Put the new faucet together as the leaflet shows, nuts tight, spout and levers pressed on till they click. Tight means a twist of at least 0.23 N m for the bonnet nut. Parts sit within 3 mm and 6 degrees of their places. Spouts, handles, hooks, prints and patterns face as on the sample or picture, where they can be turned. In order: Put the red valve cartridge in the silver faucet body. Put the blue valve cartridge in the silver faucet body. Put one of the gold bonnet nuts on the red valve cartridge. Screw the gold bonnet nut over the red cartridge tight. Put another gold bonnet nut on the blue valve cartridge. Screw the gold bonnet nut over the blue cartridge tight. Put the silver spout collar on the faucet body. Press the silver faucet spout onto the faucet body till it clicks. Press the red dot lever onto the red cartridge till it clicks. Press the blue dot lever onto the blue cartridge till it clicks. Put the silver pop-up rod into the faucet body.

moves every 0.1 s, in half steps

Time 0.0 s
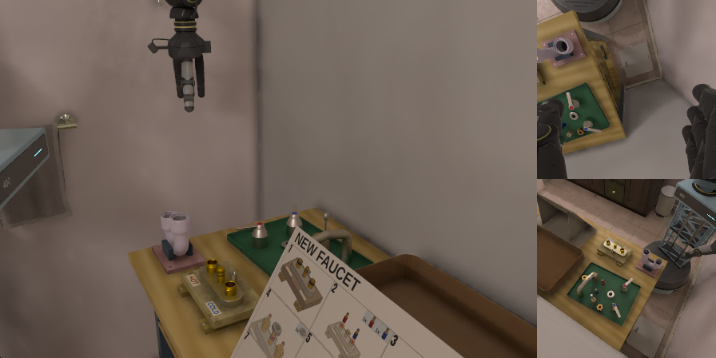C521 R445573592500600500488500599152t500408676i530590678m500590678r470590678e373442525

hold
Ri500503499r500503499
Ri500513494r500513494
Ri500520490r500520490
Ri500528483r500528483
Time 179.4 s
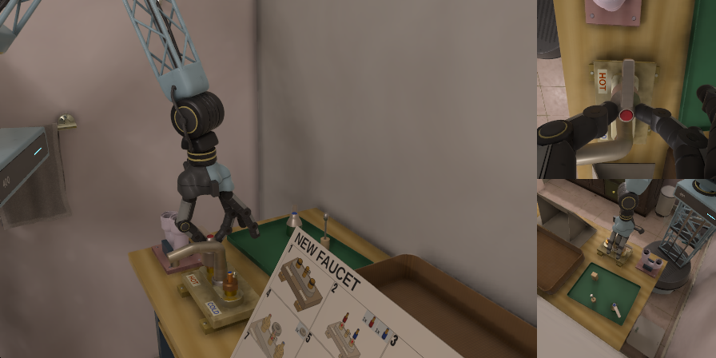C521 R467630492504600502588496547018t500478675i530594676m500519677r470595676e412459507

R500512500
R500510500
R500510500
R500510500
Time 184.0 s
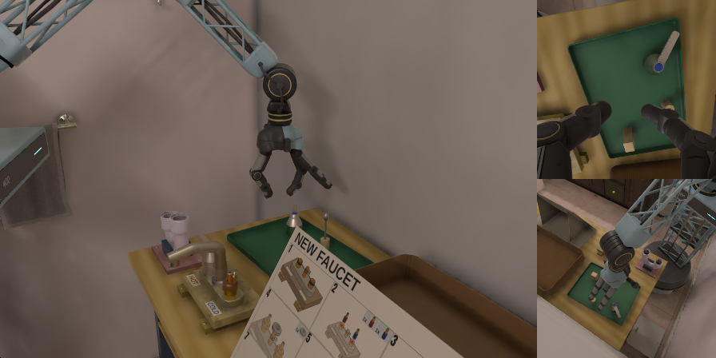C521 R507624545500600500596500529037t500469675i530625657m500529678r470622660e419478544

R564544588500510500500
R547564562e536578540
R529570535502504498500
R511560514
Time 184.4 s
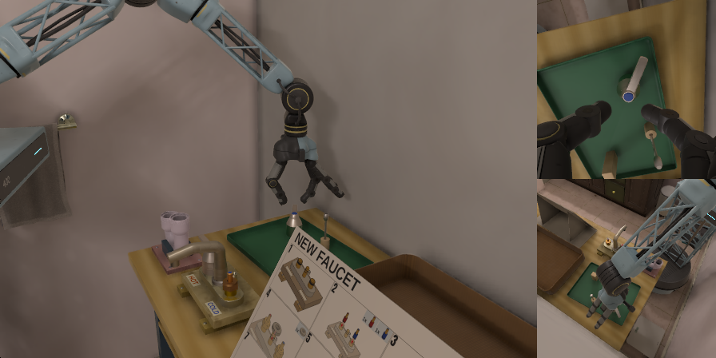C521 R517637560499600499597501523037t500469675i530625657m500529678r470622660e426494553

R502540502r500505496
R500520498
Rr500503497
R500500498500500500500
Rr500499500
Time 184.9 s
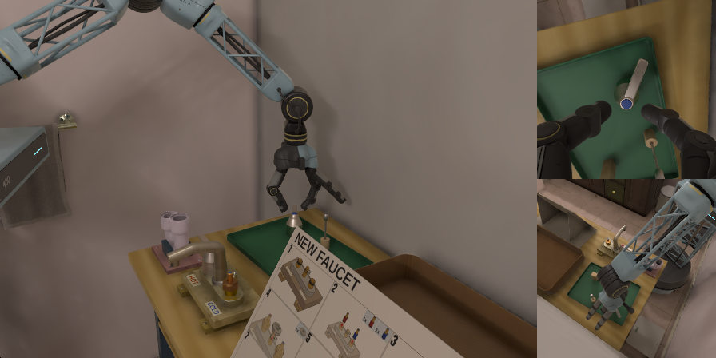C521 R517641560500600500597500523037t500469675i530625657m500529678r470625656e428498553

hold
R500500500
R500508500r500501500
R500516500r500500501
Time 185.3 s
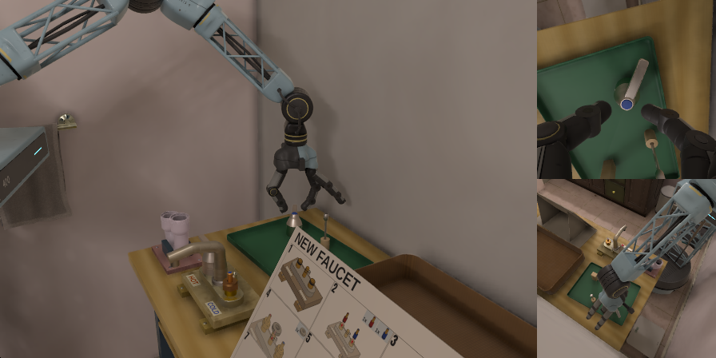C521 R517642560500600500597500523037t500469675i530625657m500529678r470626656e428498553

R500526500r500500501
R500528500
R500526500
R500520500
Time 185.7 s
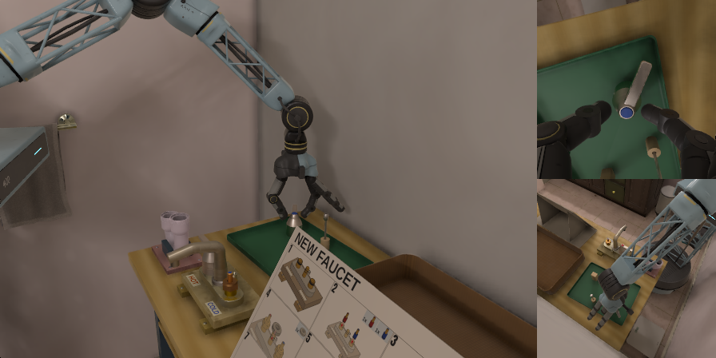C521 R517647560500600500597500523037t500469675i530625657m500529678r470624658e430501553

hold
hold
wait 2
Rt500501500m500499500
Rt500504500m500496500
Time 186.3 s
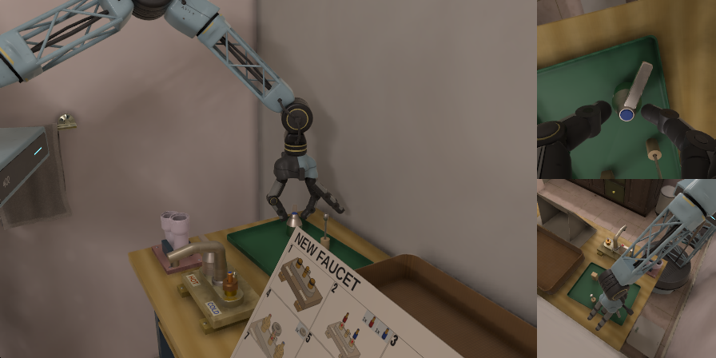C521 R517648560500600500597500523037t500469675i530625657m500529678r470623658e430502553

hold
Rt500504500m500496500
Rt500504500m500496500
Rm500496500
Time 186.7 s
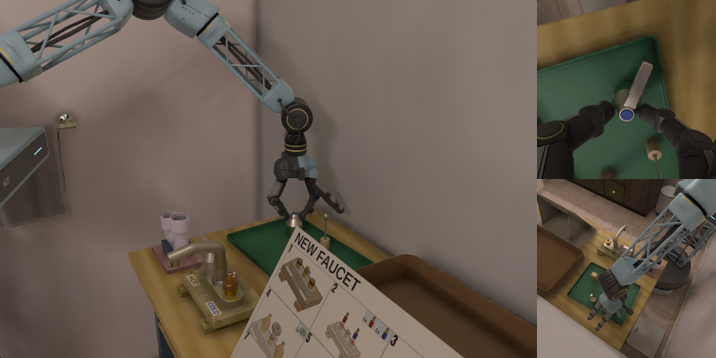C521 R517648560500600500597500523027t500474675i530625657m500524678r470623658e430502553

Rt500504500m500496500
Rm500496500
Rt500504500m500496500
Rt500504499m500492498r500501499
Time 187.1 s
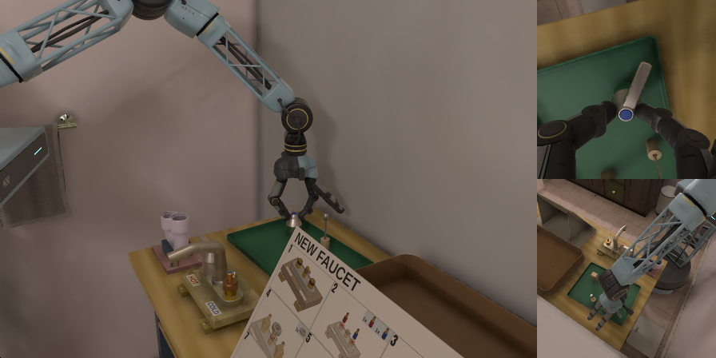C521 R517648560500600500597500523022t500476676i530625657m500521678r470623658e430502553

Rt500515494i500496503m500476489r500498502
Rt500525488i500493506m500462479r500494505
R500498500t500528487i500492506m500459477r500491507
R500486500t500528487i500492506m500459477r500491507
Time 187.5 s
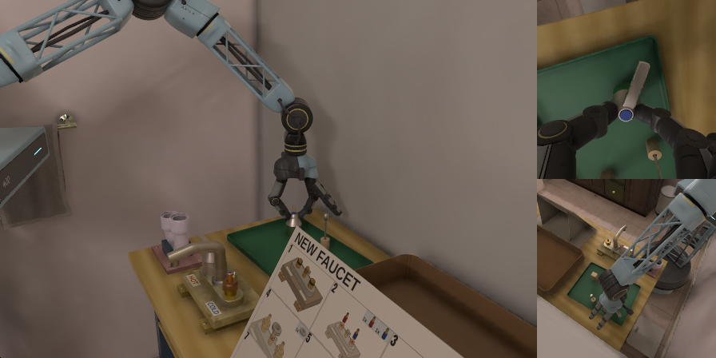C521 R517648560500600500597500523018t500478675i530619662m500519677r470616664e430502553

R500470498500502500500i500492506r500494505
R499444496500512500500i500492505r500497502
R497422493500524500500i500492505
R492402481500542500500i500492505r500498501e460444504
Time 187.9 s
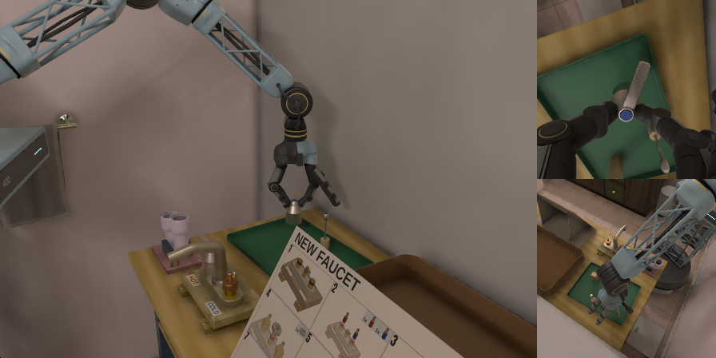C521 R517638559500600500599500515017t500478675i530608669m500519677r470609670e427496553

R485394466500556500500i500492505r500497502e452440505
R478404447500564500500i500492505r500497502
R471424434500568502500i500493504r500497502
R469448423498568502500
